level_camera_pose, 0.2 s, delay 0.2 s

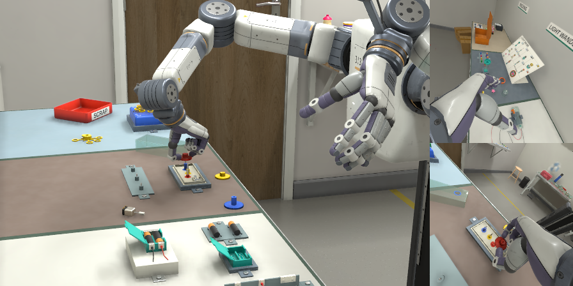R -68 593 1659, -9 99 11, 79 0 61, 15, tips 17 26 107, 17 66 108, 6 45 62, -10 43 56, -22 42 50. L 155 302 972, -77 63 -8, -27 -21 94, 96, tips 15 12 123, 21 -106 124, 4 -106 125, -13 -107 122, -28 -104 102. Base. Camera 652, 0 31 95, 100 -1 0
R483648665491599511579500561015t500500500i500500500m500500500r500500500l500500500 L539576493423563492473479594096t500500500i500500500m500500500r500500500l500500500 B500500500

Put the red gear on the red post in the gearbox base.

R485654668493599512586500550000t500505497i501493497r500499500
